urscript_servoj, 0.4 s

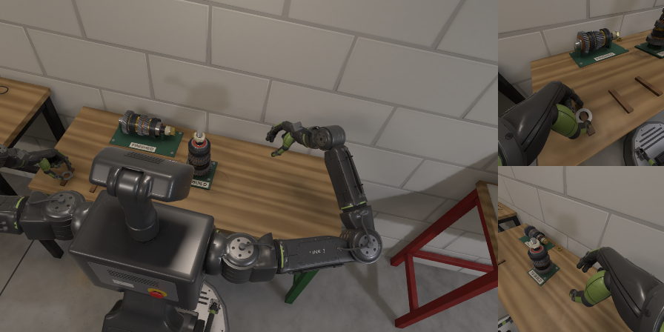R joints 85 72 -60 105 111 -69 23, 448 -240 1062, -16 48 -86, 93 36 2, 46, tips 15 17 124, 24 77 125, 6 77 126, -10 41 66, -21 39 60. L joints 80 106 -108 96 144 -45 -40, 311 470 813, -7 -52 -85, -99 11 1, 20, tips 15 -22 124, 15 -71 125, 6 -43 74, -10 -40 66, -21 -39 60. Torso joints 342. Base. Camera -280 -214 1895, 60 3 -80, 20 -97 12
servoj([1.4761, 1.2595, -1.0526, 1.8369, 1.9418, -1.2036, 0.4099]) # right
rq_move(134) # right
set_thumb([0.015, 0.017, 0.124]) # right
set_index([0.024, 0.077, 0.125]) # right
set_middle([0.006, 0.077, 0.126]) # right
set_ring([-0.010, 0.041, 0.066]) # right
set_little([-0.021, 0.039, 0.060]) # right
servoj([1.4008, 1.8565, -1.8783, 1.6830, 2.5219, -0.7769, -0.6963]) # left
rq_move(202) # left
set_thumb([0.015, -0.022, 0.124]) # left
set_index([0.015, -0.071, 0.125]) # left
set_middle([0.006, -0.043, 0.074]) # left
set_ring([-0.010, -0.040, 0.066]) # left
set_little([-0.021, -0.039, 0.060]) # left
set_torso([0.342])
set_base([0.000, 0.000, 0.0000])

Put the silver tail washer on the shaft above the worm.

rq_move(133) # right
set_thumb([0.015, 0.017, 0.125]) # right
set_index([0.023, 0.077, 0.125]) # right
set_ring([-0.010, 0.041, 0.065]) # right
set_little([-0.021, 0.039, 0.059]) # right
servoj([1.4060, 1.8427, -1.9138, 1.6715, 2.5475, -0.7568, -0.7319]) # left
set_thumb([0.015, -0.023, 0.124]) # left
set_ring([-0.010, -0.040, 0.067]) # left
set_little([-0.021, -0.040, 0.059]) # left
